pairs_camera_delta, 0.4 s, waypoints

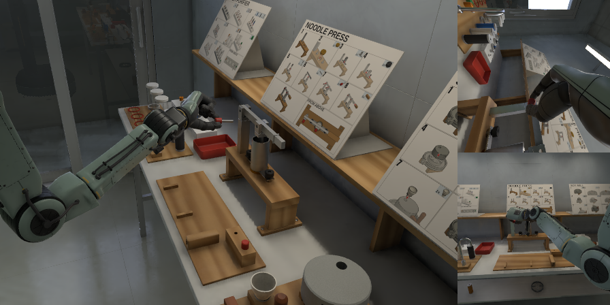R -41 -100 1192, 73 23 64, -21 -81 54, 5, tips 20 39 148, 21 71 150, 8 54 76, -14 52 68. Camera 746, 2 -87 -49

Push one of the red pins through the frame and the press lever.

position x=+13 y=-25 z=+24 rotation rx=-0.9 ry=+0.0 rz=-9.4 grip=-5 thumb thumb_x=+3 thumb_y=+19 thumb_z=-6 index index_x=+3 index_y=-19 index_z=-7 middle middle_x=+0 middle_y=-1 middle_z=+0 ring ring_x=+0 ring_y=+0 ring_z=+0
